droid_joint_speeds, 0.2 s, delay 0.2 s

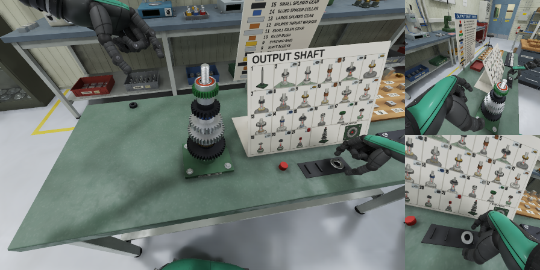R joints 85 99 -88 116 -87 32 -160, 474 -365 31, 0 34 -94, 100 0 0, 31, tips 15 15 125, 15 79 125, 6 44 74, -10 40 66, -22 39 60. L joints 87 63 -44 102 114 -77 24, 499 167 301, -31 -53 -79, -87 50 1, 47, tips 15 -4 124, 15 -89 125, 7 -44 75, -10 -40 66, -22 -39 59. Torso joints 155. Base. Camera 192 10 431, 66 9 -75, 11 -99 -3

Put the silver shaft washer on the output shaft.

[0.00, 0.00, 0.00, 0.00, 0.00, 0.00, 0.00, 0.67, 0.000, 0.000, 0.000, 0.000, 0.000, 0.000, 0.000, 0.000, 0.000, 0.000, 0.000, 0.000, 0.000, 0.000, 0.000, 0.00, 0.00, 0.00, 0.00, 0.00, 0.00, 0.00, 0.51, 0.000, 0.000, 0.000, 0.000, 0.000, 0.000, 0.000, 0.000, 0.000, 0.000, 0.000, 0.000, 0.000, 0.000, 0.000, 0.000, 0.000, 0.000, 0.00]
